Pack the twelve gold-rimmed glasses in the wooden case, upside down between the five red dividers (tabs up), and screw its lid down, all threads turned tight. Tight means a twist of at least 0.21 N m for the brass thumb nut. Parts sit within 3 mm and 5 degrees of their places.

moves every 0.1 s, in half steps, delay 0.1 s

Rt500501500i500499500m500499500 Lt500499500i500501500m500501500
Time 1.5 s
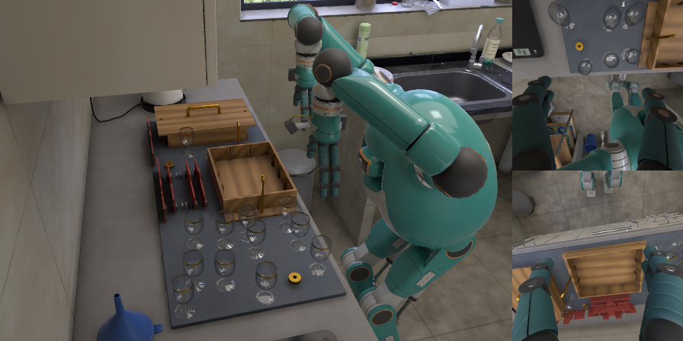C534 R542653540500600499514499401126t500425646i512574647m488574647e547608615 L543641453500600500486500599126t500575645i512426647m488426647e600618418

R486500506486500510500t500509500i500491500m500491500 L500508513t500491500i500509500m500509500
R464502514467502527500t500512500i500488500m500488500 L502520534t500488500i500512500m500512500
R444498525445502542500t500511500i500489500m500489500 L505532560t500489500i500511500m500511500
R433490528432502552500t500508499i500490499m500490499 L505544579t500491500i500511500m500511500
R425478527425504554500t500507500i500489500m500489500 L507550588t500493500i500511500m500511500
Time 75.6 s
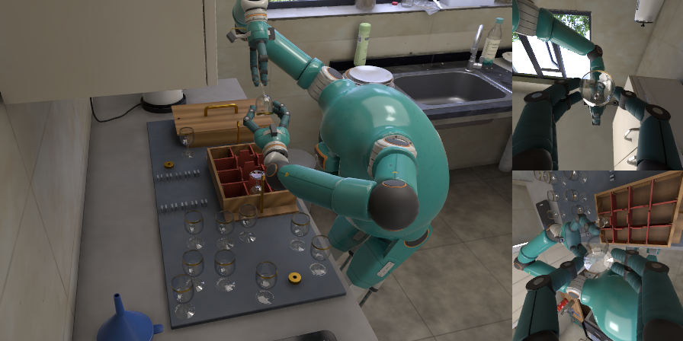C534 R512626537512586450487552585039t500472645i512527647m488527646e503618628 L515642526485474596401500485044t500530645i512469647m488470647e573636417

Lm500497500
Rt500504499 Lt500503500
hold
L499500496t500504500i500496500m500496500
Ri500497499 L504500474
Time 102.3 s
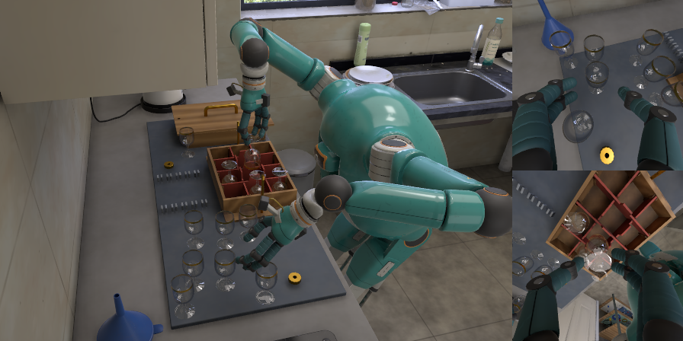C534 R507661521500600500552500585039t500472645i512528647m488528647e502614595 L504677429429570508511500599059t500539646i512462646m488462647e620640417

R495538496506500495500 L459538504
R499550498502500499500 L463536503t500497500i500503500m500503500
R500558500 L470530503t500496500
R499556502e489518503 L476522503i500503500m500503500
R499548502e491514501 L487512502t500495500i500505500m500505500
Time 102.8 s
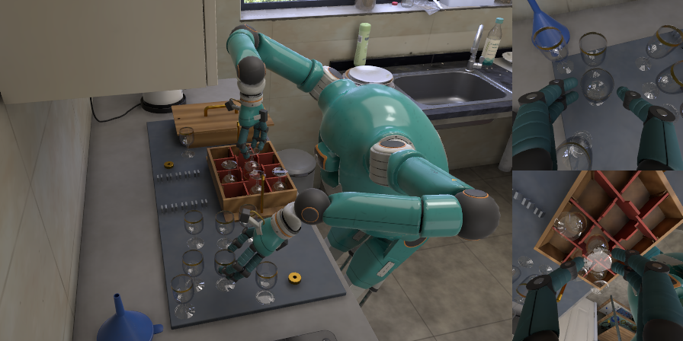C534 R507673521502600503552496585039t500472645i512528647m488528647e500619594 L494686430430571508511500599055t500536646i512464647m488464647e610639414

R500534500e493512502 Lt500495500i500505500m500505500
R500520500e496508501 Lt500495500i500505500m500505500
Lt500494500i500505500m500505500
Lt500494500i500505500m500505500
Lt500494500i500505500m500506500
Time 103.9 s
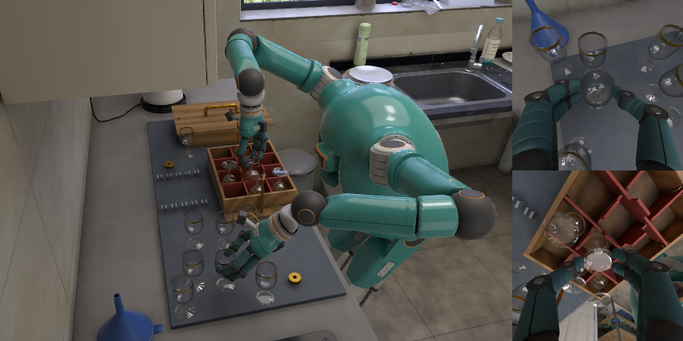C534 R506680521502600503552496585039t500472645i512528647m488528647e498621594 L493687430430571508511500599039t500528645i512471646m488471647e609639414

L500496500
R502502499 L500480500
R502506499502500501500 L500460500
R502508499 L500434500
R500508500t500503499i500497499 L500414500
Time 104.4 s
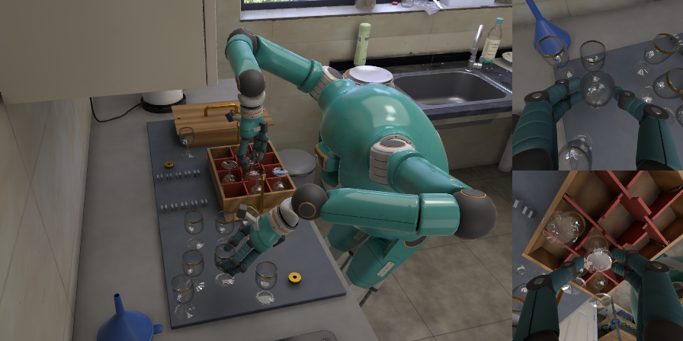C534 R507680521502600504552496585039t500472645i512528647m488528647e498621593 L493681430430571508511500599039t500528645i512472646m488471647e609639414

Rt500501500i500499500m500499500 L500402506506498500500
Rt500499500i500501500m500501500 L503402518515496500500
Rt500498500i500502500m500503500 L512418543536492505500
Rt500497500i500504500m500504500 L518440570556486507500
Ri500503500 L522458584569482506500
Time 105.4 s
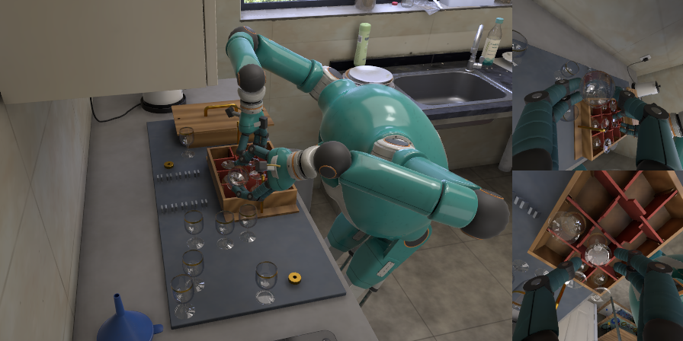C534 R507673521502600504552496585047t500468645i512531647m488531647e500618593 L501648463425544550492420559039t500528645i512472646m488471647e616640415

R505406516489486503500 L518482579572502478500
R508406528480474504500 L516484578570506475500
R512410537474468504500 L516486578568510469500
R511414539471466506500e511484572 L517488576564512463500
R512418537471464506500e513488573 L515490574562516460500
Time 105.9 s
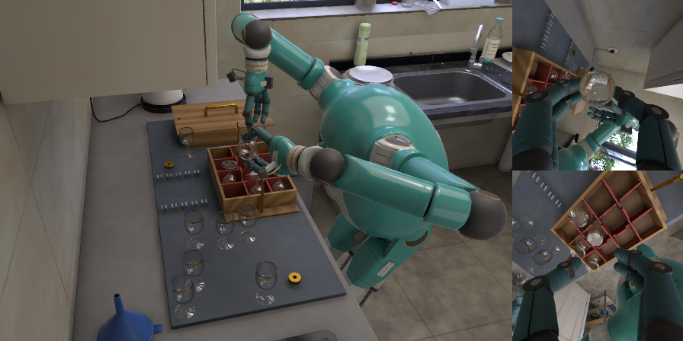C534 R509650527500599488535512593048t500467645i512531647m488532647e502613604 L506644482436524573472404507039t500528645i512472646m488471647e614640415

R512418537471464506500 L515492574561518458500
R511420539471466506500 L514494571557520457500
R511422539471466506500 L514496571556522454500
R512424537473466506500 L514496571551526451500
R509428532475470505500 L513498569545528447500
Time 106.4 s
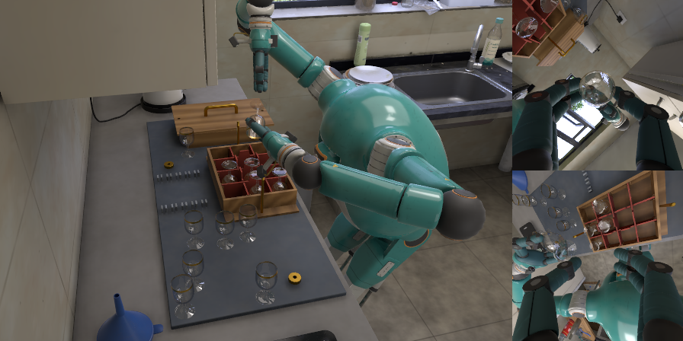C534 R512626537503591459499541591048t500467645i512531647m488532647e505613624 L510642504459500591430435469039t500528645i512472646m488471647e600638413

R505446525480478502500 L513500567544530446500
R504466516487484502500 L511502566542532446500e418494508
R502482507 L510502564537532448500e417494512
L512502558533530454500e423498514
L510502543526522464500
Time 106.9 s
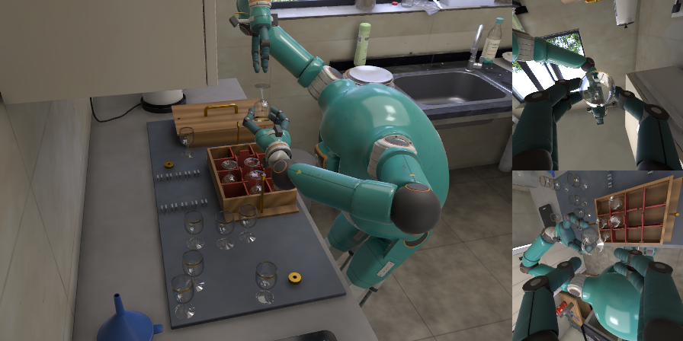C534 R513617541507587450487550586048t500467645i512531647m488532647e506614628 L514642520480482596404483477039t500528645i512472646m488471647e583637415

R500502500 L506502529518514476500
L504500516510508488500
hold
L500500500
hold
R500502500
R499516496496498499500
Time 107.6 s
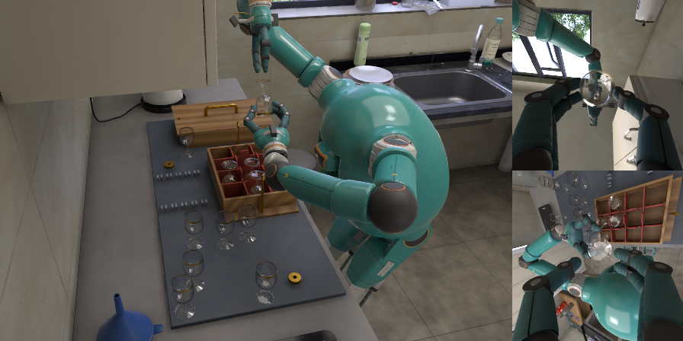C534 R513618541507587451487550586048t500467645i512531647m488532647e506614628 L515642526486474595401500485039t500528645i512472646m488471647e573638417

R499528491494498498500
R497530489494500498500
R500526487496500499500t500501500i500499500m500499500
R500522487t500504499i500497499m500497499
R501518490t500501500i500499500m500499500
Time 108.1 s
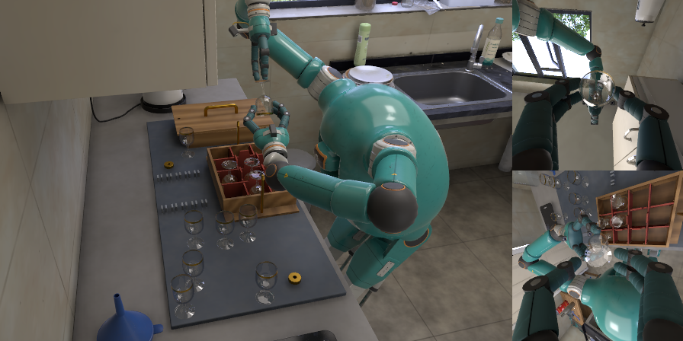C534 R513624538509585448487553584047t500468645i512531647m488532647e504618630 L515642526486474595401500485039t500528645i512472646m488471647e573638417

R500512494m500499500
R501504498
hold
Rt500504500i500496500m500496500
Rt500505500i500495500m500495500
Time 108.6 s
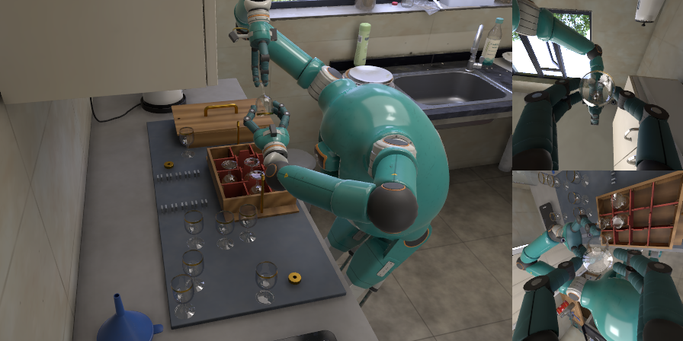C534 R513626537509585448487553584045t500469645i512530647m488530646e504618630 L515642526486474595401500485039t500528645i512472646m488471647e573638417

Ri500495500
Rt500499500i500501500m500495500
Rt500503500i500498500m500499500
Rt500505499i500497499m500498499
Rt500505499m500500499
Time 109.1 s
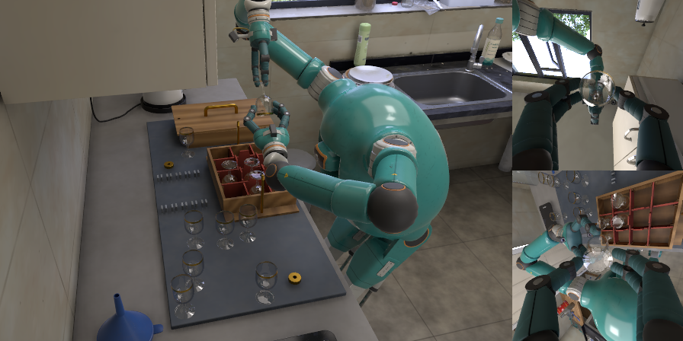C534 R513626537509585448487553584040t500471646i512528647m488527647e504618630 L515642526486474595401500485039t500528645i512472646m488471647e573638417

Rm500498499
hold
Rm500497500
hold
Lt500492498i500505499m500507498
Lt500497500i500502500m500502500
Lt500501500i500499500m500499500
Lt500502500i500498500m500498500
Lt500503500i500497500m500497500
Lt500504500i500496500m500496500
Lt500506500i500495500m500496500
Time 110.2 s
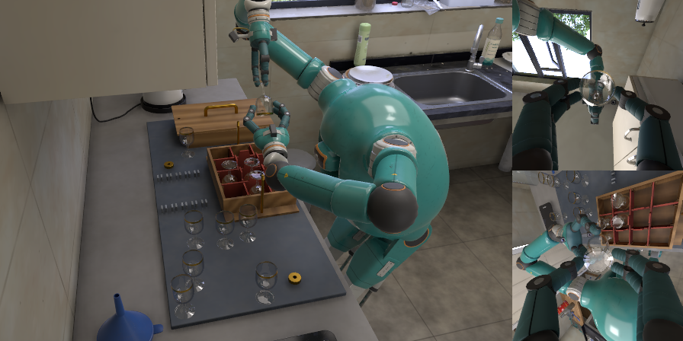C534 R513626537509585448487553584039t500472646i512528647m488527647e504618630 L515642526486474595401500485045t500531646i512469646m488469647e573638417

Li500497500
Rt500504499
hold
Ri500496499 L501500496t500503500i500496501m500496500
L504498472
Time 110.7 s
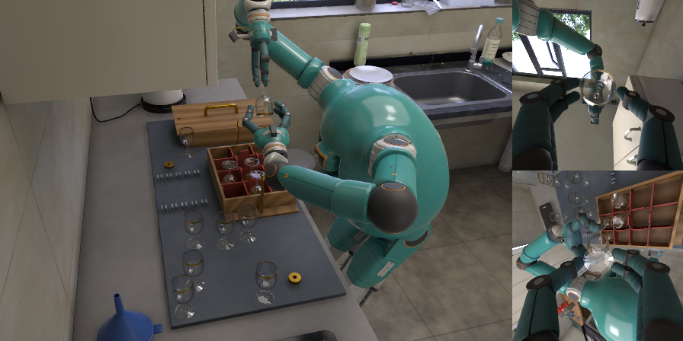C534 R513626537509585448487553584039t500472645i512528647m488527647e504618630 L515642525486474595401500485054t500536646i512465646m488465647e573638416

L508498448497498503500i500497500
L509494430489492522500
L508492425479484542500t500501500
L505492430472478556500
L502492438470476564500
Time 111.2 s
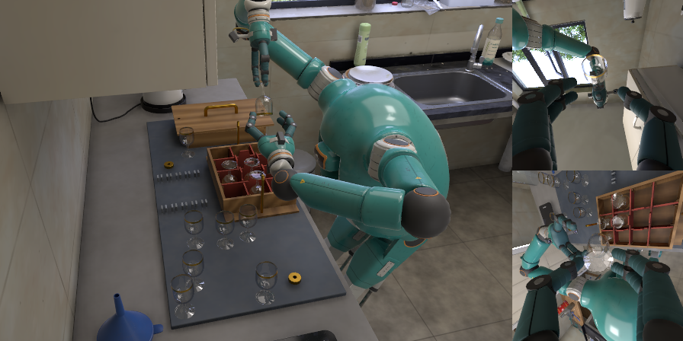C534 R513626537509585448487553584039t500472645i512528646m488527647e504618630 L517641510482481597405478478059t500539646i512463646m488462647e587638414

L504494440468478565500
R501502498 L504496439463478566500
R504508495507508498500 L505498430457484564500
R507516490513514498500 L506502420454488561500
R511524485518522497500 L505506414451492558500e547514504
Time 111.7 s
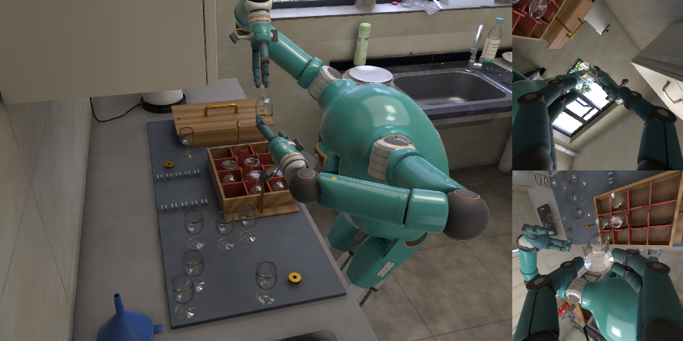C534 R513627536507586450491550586039t500472645i512528646m488527647e504618629 L517640492470500596441421482059t500539646i512462646m488462647e605639413

R514532481522528496500e508472467 L507508410447494557500
R517536480525530495500e510468459 L507510410445496556500
R517536478527532494500 L507512408444500554500
R515540477527532494500 L507516408442506551500
R516538476526532496500 L505516407441512549500
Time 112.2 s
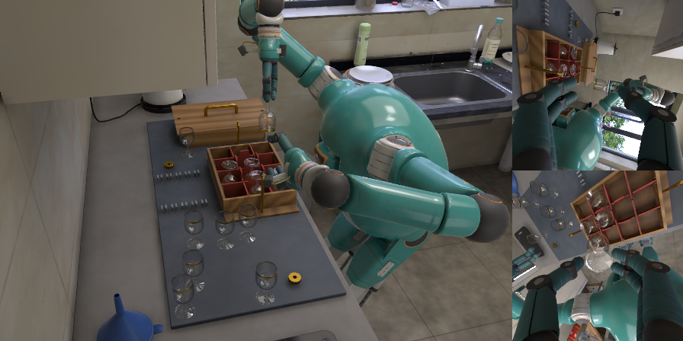C534 R518638531500596472519528594039t500472645i512528646m488527647e506610616 L519644465459531586495405532059t500539646i512462646m488462647e617642415

R517538478526532496500 L505518407440516546500
R517538478525532495500 L507520408439518544500
R515540477525530495500 L508524406437522541500
R515544479523528494500 L506526404438528540500
R508554486518520495500 L504528403438534533500
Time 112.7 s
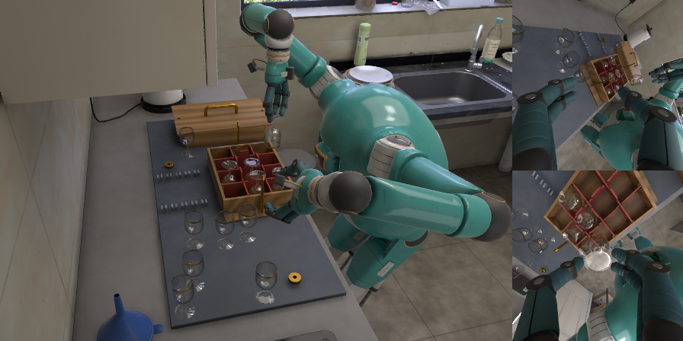C534 R522647526499600493544507589039t500472645i512528646m488527647e508606603 L521649442455556570534438571059t500539646i512462646m488462647e617642415

R504562493511512497500 L504532403437538529500
R501556498e492510493 L504542405438540525500
R500540500500502500500 L504552411441538524500e489502497
R502520501 L502570438457528516500e504508499
L500582466476518509500e513512500
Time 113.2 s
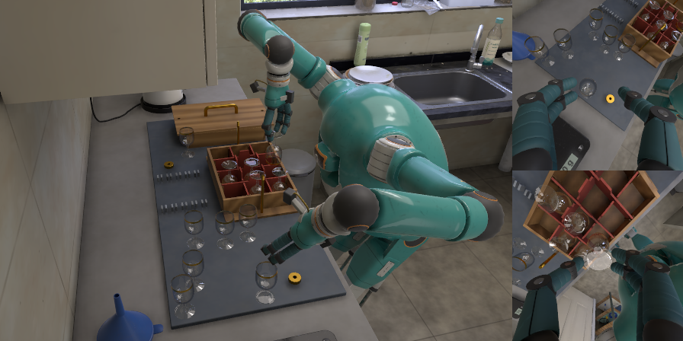C534 R523661525500600500552500586039t500472645i512528646m488527647e506608598 L522661416458578547569493572059t500539646i512462646m488462647e613640414

L500572487488508505500
R498500499 L499548498
L500526500
hold
hold
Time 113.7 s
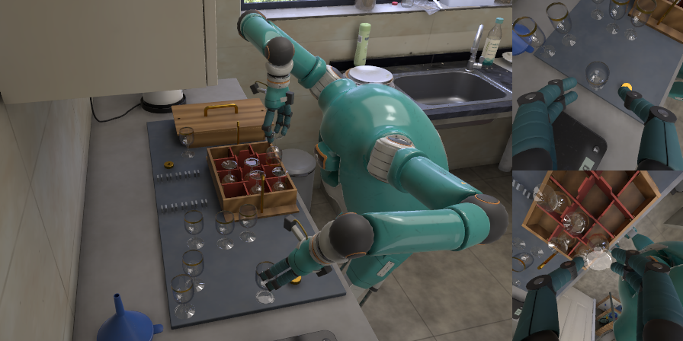C534 R523661525500600500552500586039t500472645i512528646m488527647e506608598 L522675413458580543573500569059t500539646i512462646m488462647e615642414

hold
R498510499499500498500 L490518512
R497522497499500496500 L478538523
R496538499 L475546526
R498550499 L478544523t500497500i500503500m500503500
R500556500 L482536519t500496500
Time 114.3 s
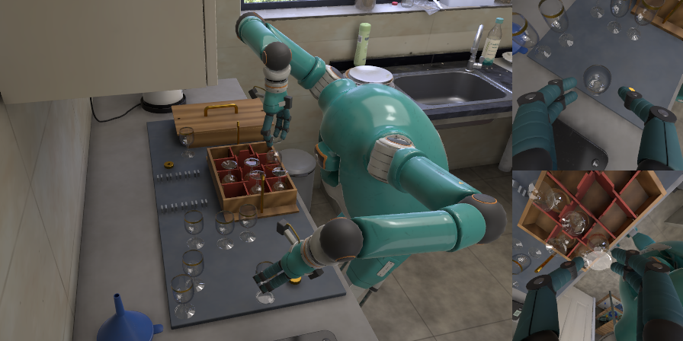C534 R522666525502600500552499586039t500472645i512528646m488527647e504611598 L518681417458580543572500569059t500539646i512462646m488462647e614642414

R500554500 L485526516m500503500
R500546500 L493514508t500495500i500505500m500505500
R500534500 L499506504t500495500i500505500m500505500
R502516501 Lt500495500i500505500m500505500
R502504501 Lt500495500i500505500m500505500
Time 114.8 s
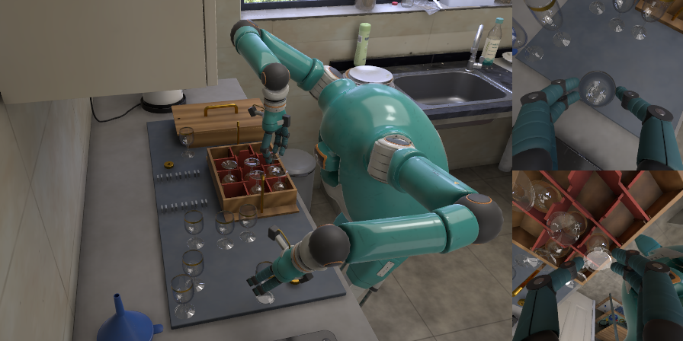C534 R522679525502600500552499586039t500472645i512528646m488527647e501616597 L515688421458580544572500569049t500533646i512467647m488467647e613642414

Lt500495500i500505500m500505500
Lt500494500i500505500m500505500
Lt500499500i500501500m500501500
Lt500495498i500502499m500503499
Lt500491497i500505498m500506498
